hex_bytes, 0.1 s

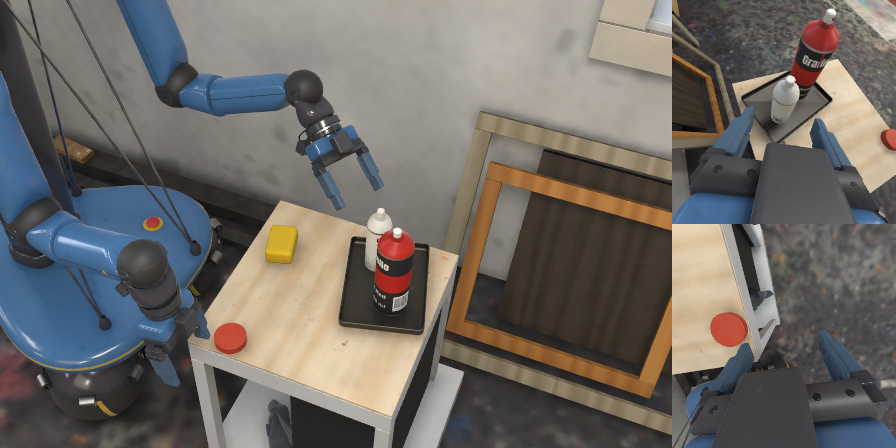R -239 1158 792, 19 98 -8, -38 0 -92, 94. L 58 1074 1109, 47 62 -63, -80 0 -60, 82. Camera 1709, 1 72 69, 100 -1 0

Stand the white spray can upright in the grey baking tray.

8008008008008008000007FF8047A5800800800209
